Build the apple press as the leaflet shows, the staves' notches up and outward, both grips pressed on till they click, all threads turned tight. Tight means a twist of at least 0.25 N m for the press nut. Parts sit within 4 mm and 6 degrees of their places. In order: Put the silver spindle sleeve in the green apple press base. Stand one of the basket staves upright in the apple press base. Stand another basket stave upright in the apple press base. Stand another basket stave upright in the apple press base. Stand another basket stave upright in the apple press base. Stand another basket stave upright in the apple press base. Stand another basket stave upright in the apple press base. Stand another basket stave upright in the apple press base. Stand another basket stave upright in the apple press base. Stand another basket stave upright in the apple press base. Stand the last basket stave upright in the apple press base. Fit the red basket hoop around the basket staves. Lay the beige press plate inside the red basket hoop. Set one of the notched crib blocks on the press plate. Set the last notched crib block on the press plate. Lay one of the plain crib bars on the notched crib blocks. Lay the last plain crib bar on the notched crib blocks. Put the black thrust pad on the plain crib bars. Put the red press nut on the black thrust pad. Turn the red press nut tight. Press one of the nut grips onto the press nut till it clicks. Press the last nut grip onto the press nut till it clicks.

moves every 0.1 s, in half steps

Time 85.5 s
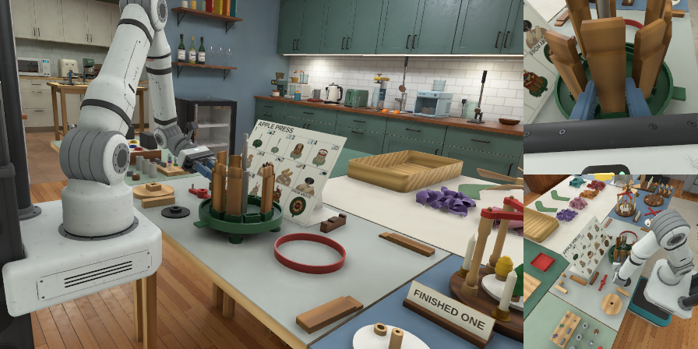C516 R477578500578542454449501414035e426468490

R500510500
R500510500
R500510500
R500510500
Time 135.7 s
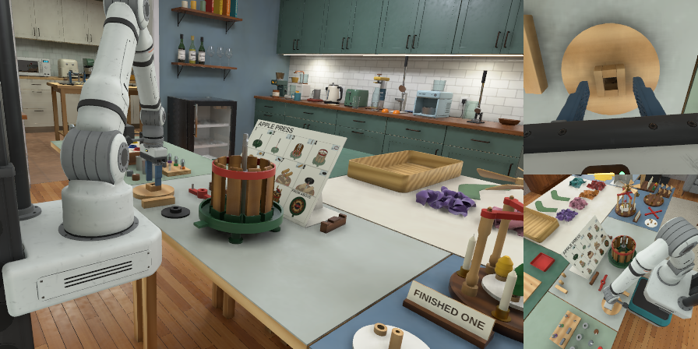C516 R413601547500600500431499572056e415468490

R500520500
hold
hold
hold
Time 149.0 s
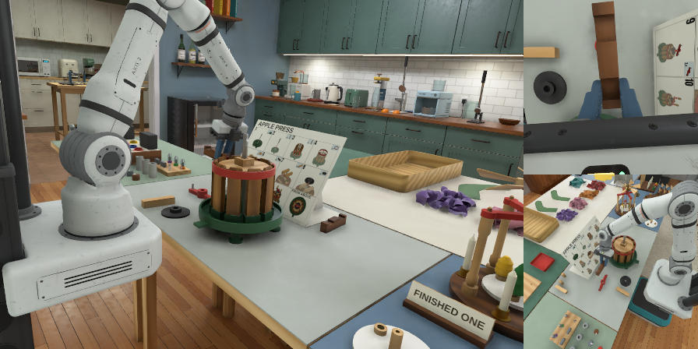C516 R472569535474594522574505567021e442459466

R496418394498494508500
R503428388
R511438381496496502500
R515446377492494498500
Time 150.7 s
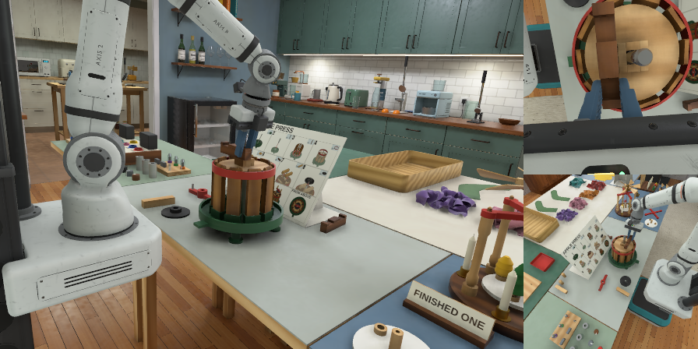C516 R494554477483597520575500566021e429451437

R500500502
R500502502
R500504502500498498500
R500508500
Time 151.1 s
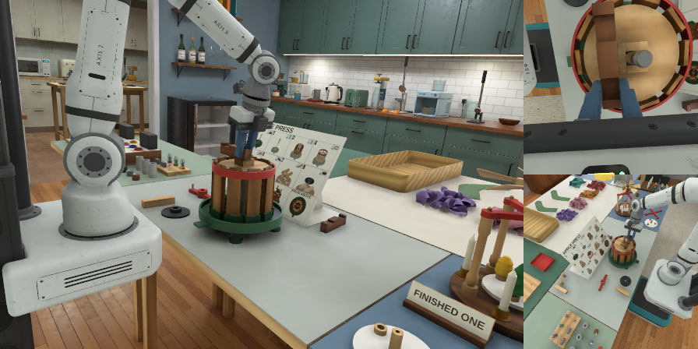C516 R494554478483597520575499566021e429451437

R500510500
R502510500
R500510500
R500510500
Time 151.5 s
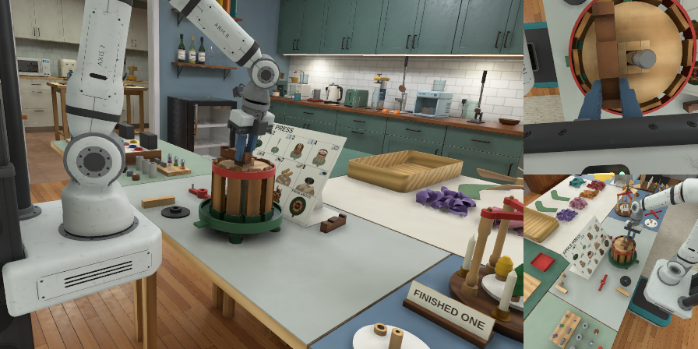C516 R494557478484597520575499567021e430451437

R500510500
R500510500
R500510500
R500510500
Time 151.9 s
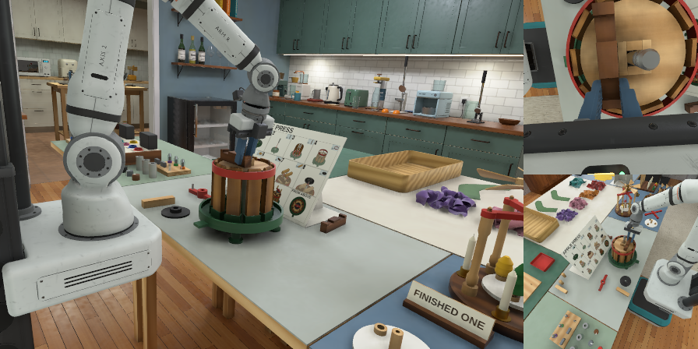C516 R494559478484597520575499567021e431451438

R500510498
R500510498
R500508500
hold
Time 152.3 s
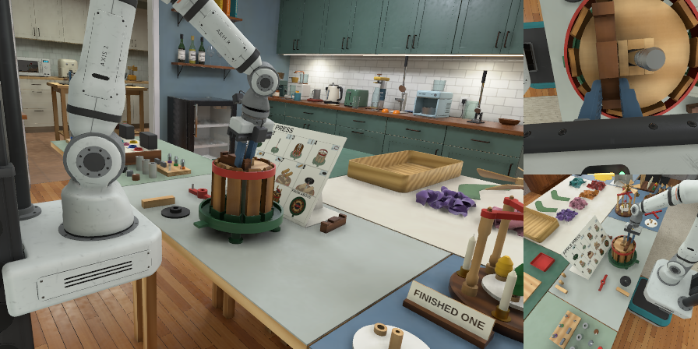C516 R494561478483597520574499567021e433451438

hold
R500502500500502500510
R500502500500502500508
R500502500500500500500
hold
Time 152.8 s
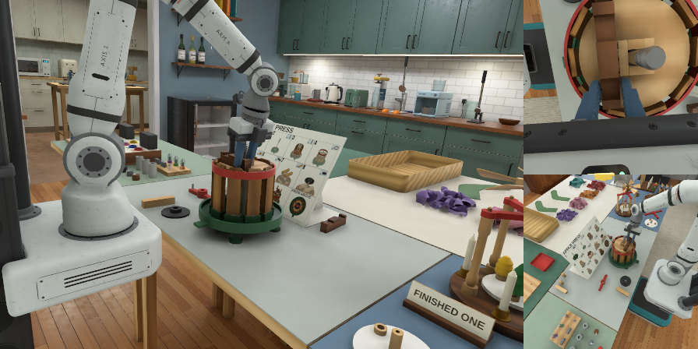C516 R494561478483597520575499566029e433451438

R500496500
R500482500
R502464500
R508450502500506500500
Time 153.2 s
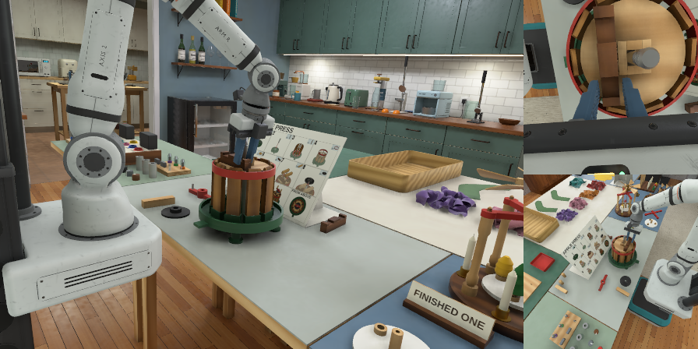C516 R495558478483597520575499566029e431451438

R522448501498516500509
R550462504496532498500
R576482509496548498500
R597506510496560500500
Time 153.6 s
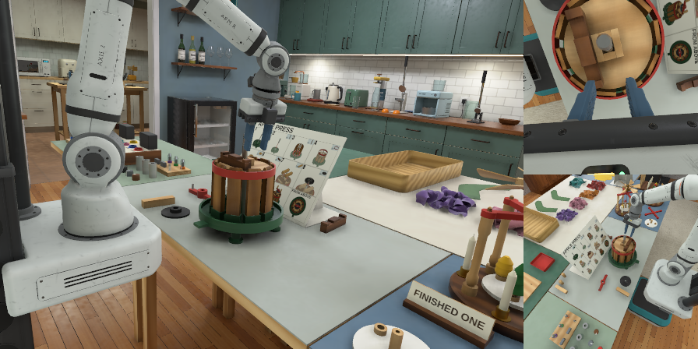C516 R504549479489597521588500548038e432451438

R604526508498564500500
R604544506498564498500
R600556506500562496500
R594568508500560496500
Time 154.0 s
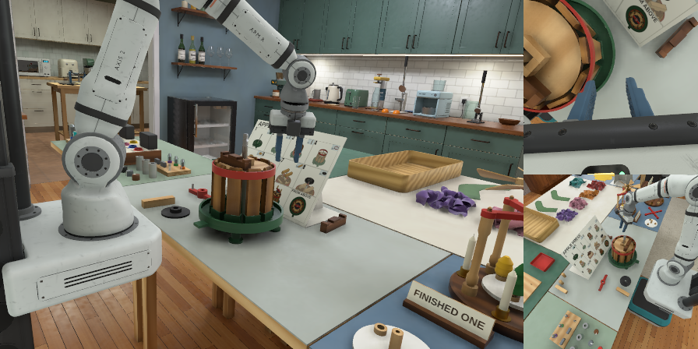C516 R526558480500597523600500503038e449456442

R590574508502558496500
R587576514502556496500
R583578523502556498500
R575578531502554498500
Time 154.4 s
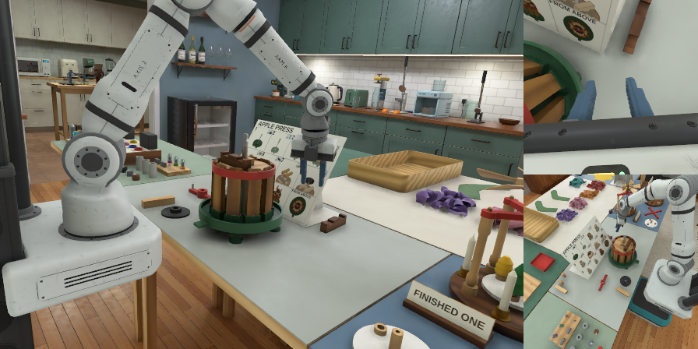C516 R545574483510597522592499462038e466464448

R566578535504548498500
R549570532504538498500
R535562529504528498500
R521548519502516498500
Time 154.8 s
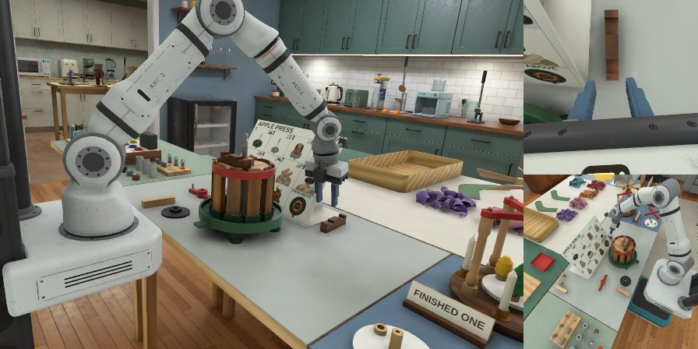C516 R557589490517597520577500436038e478474454

R510534510
R504518504502502500500
hold
hold
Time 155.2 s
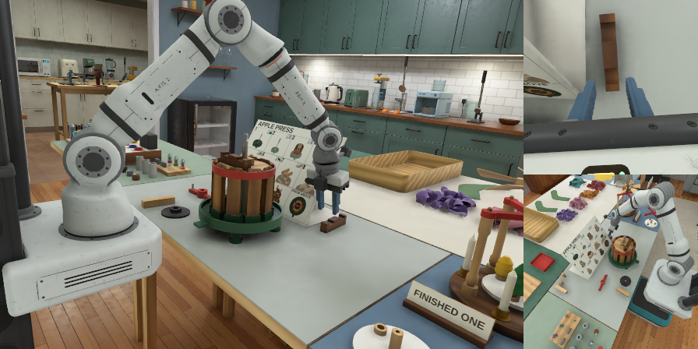C516 R558594491518596520575500434038e481476455

hold
R500516500
R502534502498500498500
R504546504498502498500
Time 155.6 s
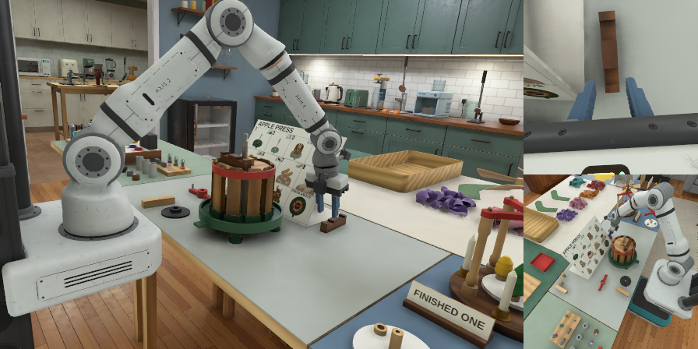C516 R558597491518596520575500434038e483478456

R504548504
R504544504
R504534504500500500473
R502518502
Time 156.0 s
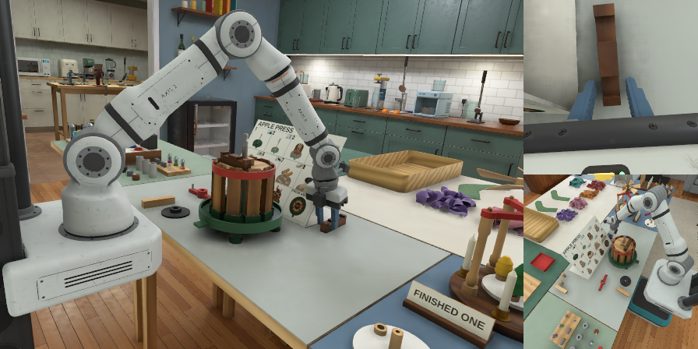C516 R559607492519596519574499433038e487483458

hold
hold
hold
hold
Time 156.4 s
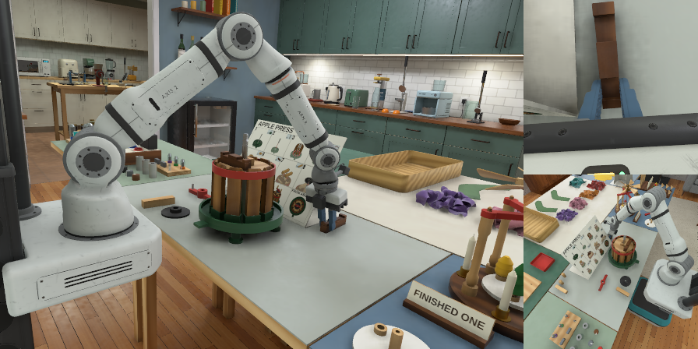C516 R559607492519596519574499433021e488484458

R500496500
R500482500
R500462500
R496438492500498500500
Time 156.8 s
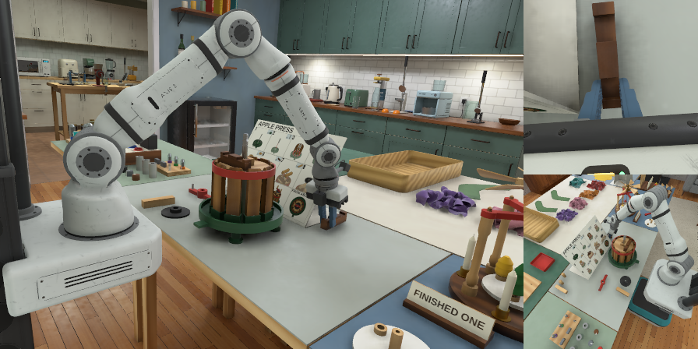C516 R559604492519596519574499433021e486482458

R491420484498494502500
R483406467498488502500
R474398453496480502500
R462396444496470504500
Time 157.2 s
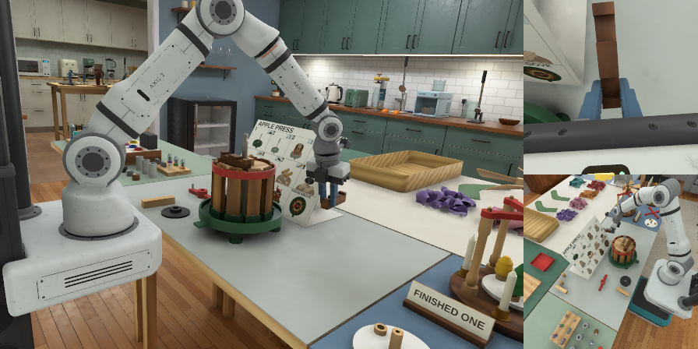C516 R556584486516597519580499440021e476471451

R450402446496462504500
R438408461496452502500
R427414477498442500500
R422426501500432498500
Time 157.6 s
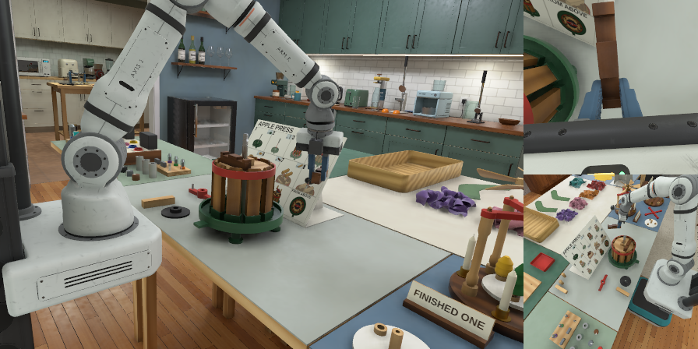C516 R543564477508597521596498471021e460460444

R415440520500426498500
R409452532502422500500
R407460536502424502500
R407470534502428504500
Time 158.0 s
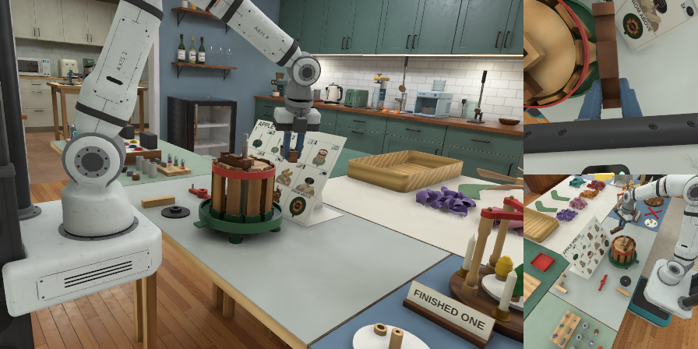C516 R527554482498597523598497519021e447455442

R411478530502432504500
R423488523502442506500
R441498516502456506500
R466516509502474504500
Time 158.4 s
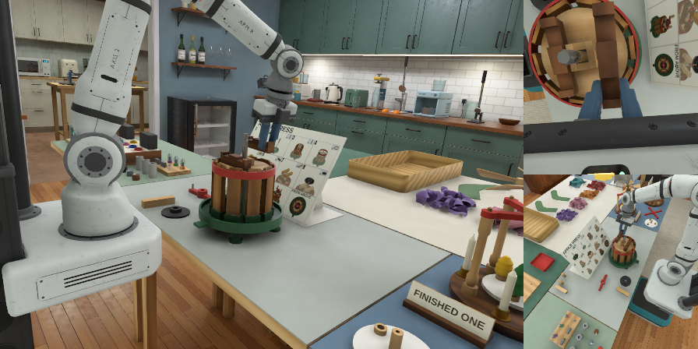C516 R508550488485597520578499563021e440453442

R486524505
R498520502
hold
hold
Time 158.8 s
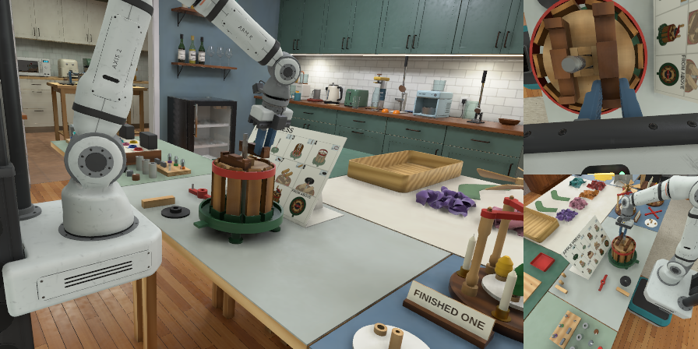C516 R506554488483597520575500566021e441453443

hold
hold
R500502500500498500500
R500504500
R500508500
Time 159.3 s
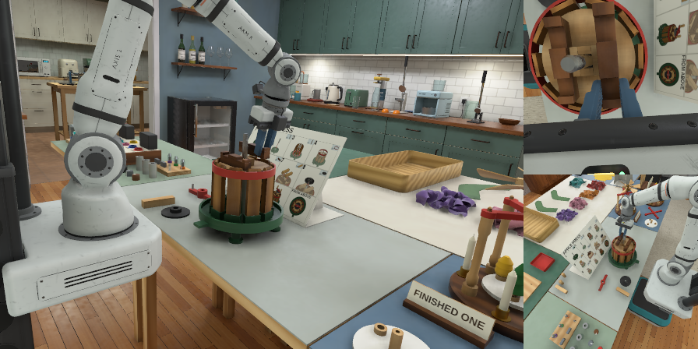C516 R506555488483597520575500567021e441454443

R500510500
R500510500
R500510500
R500510500
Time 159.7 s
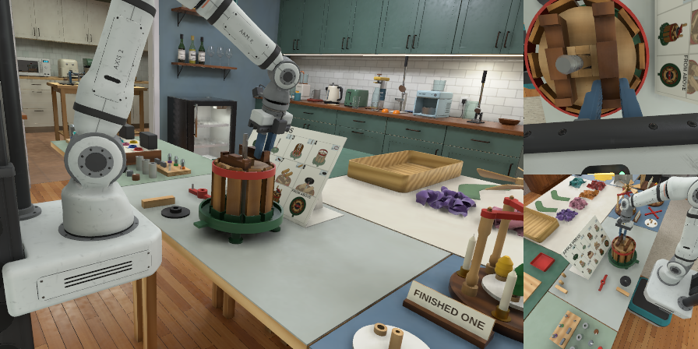C516 R506557488483597520575500567021e442454444

R500510500
R500510498
R500510498
R500510500
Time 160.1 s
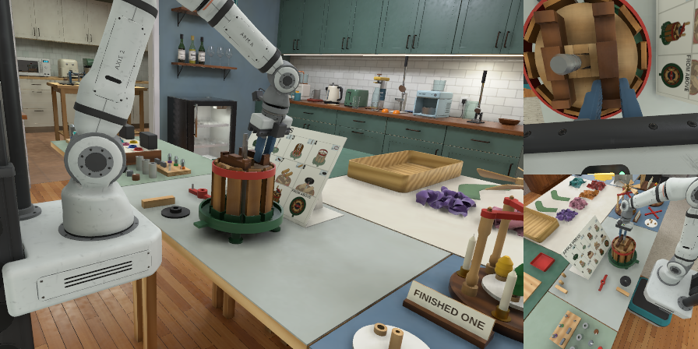C516 R507559488483597520575500567021e444454444

R500510500
R500510500
R500506500
hold
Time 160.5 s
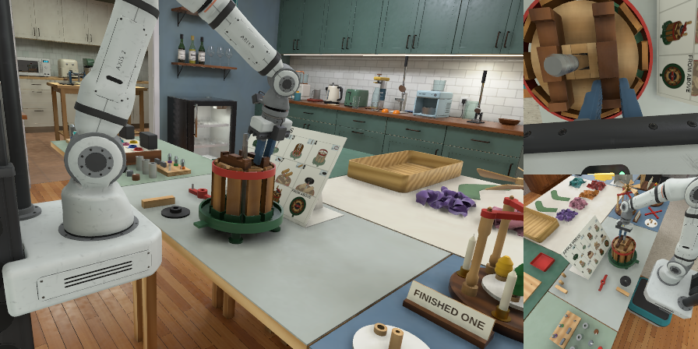C516 R507561488483597520575500567021e444455445

hold
R500502500500500500510
R500502500500500500508
hold
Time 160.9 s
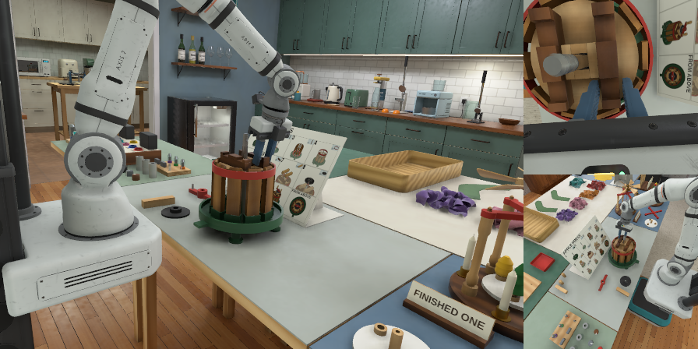C516 R507561488483597520575499567029e445455445

hold
R498488500
R498470500
R502456508500496498500
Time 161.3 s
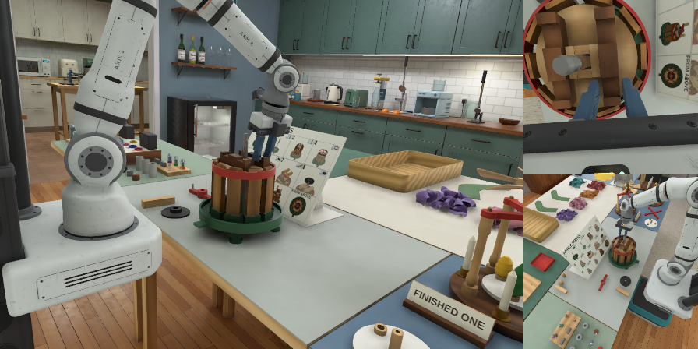C516 R506557488483597520574499567029e443454444

R509450522500490494500
R518456549498480490511
R523470583497468484500
R523488609497462480500
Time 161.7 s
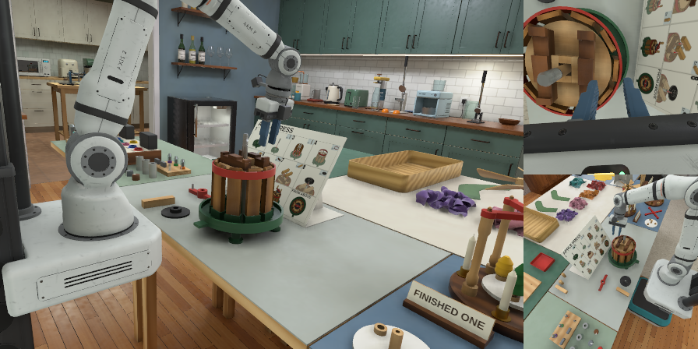C516 R510549502489598515561494579036e443454447

R513500620497458480500
R501508622497458480500
R489516623497460480500
R475524619497462480500
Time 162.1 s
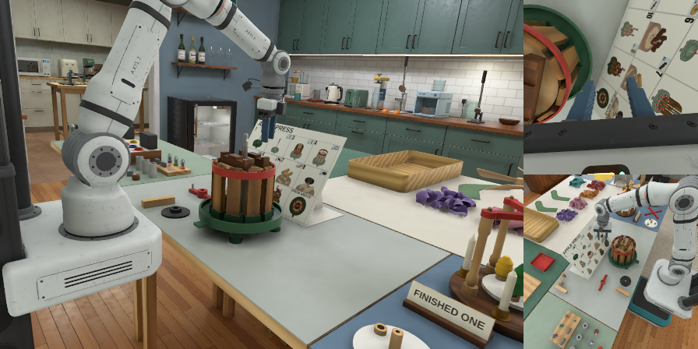C516 R510551525498599511537491593040e447458460

R463530616497464480500
R453536610497464480500
R444540604497466480500
R440540603497466480500
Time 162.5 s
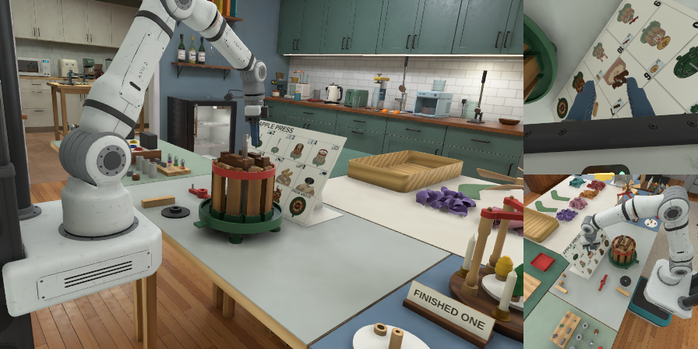C516 R499559551512599509506491599040e446463473

R438542601499466482500
R438544601499466482500
R438544599499466482500
R440542603501466480500
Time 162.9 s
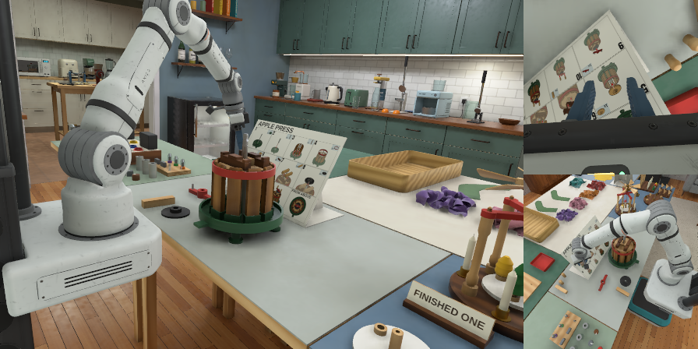C516 R485569573523597512480493598040e441470487

R442540606503466480500
R444538608505464480500
R449540610505464482500
R450542608505466482500
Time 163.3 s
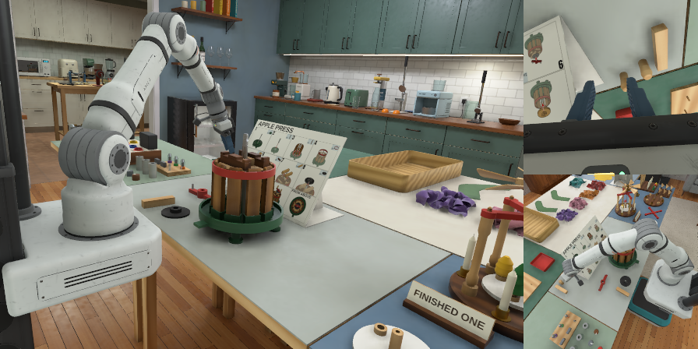C516 R474577597532592521454495589040e435480501

R452546604505468482500
R458548592505472484500
R469548575505478486500
R484546555506484490500
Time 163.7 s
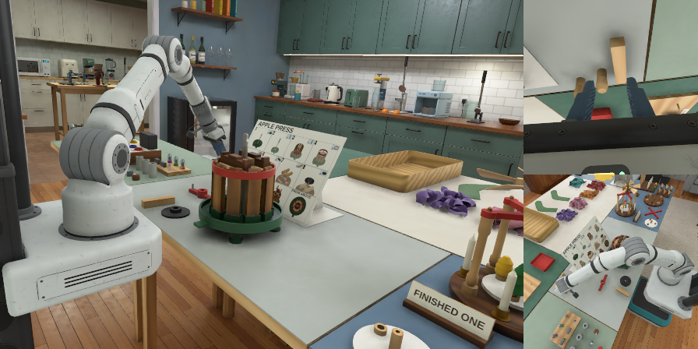C516 R465588615538587531438499578040e430493514

R495538532
R501526514502498498500
hold
hold
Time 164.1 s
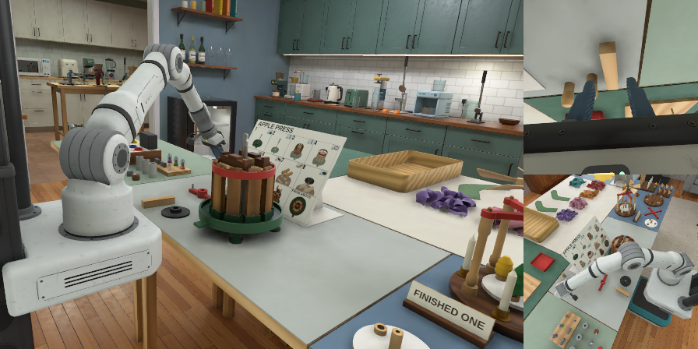C516 R465592618539586532436500577040e430498517

hold
hold
hold
R502500500
hold
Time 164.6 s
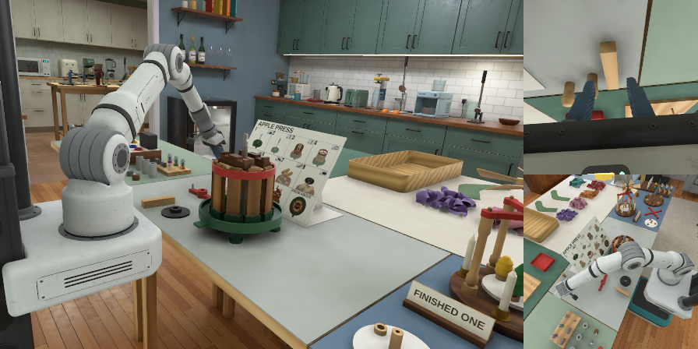C516 R465592618539586532437499577040e430498517

hold
hold
R502516502500498500500
R506534504
R508546506
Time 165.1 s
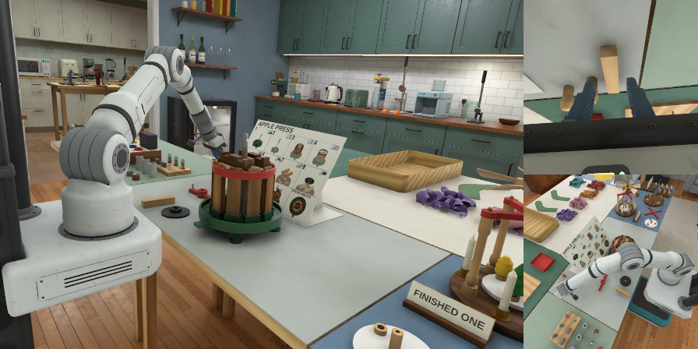C516 R466596618538586532436500577040e431500519

R508546508500498500500
R508542506
R506534506500500500473
R504518504
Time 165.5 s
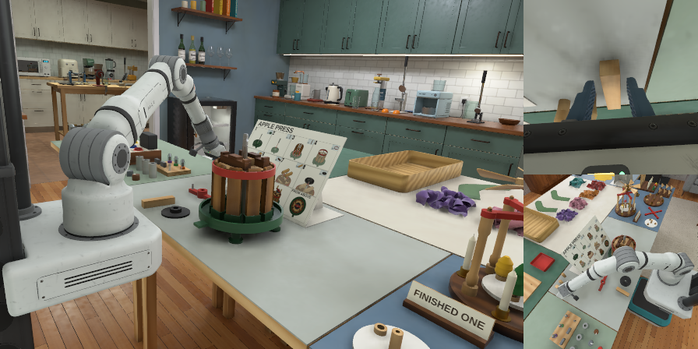C516 R468605620538586533435500576038e432507522

hold
hold
hold
R500500500
R500496500
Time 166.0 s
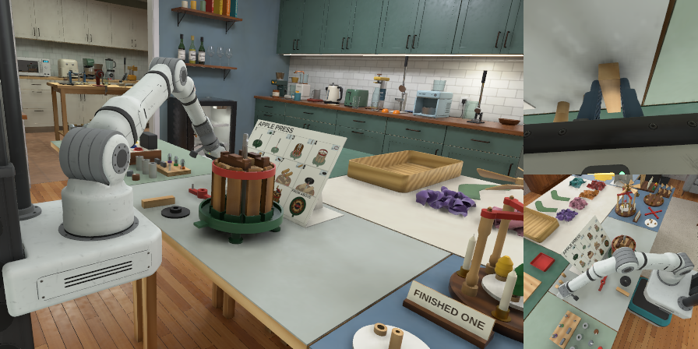C516 R468606620538586533435500576023e432507522

R500480500
R500460500
R502436500502502502500
R506414504504508502500
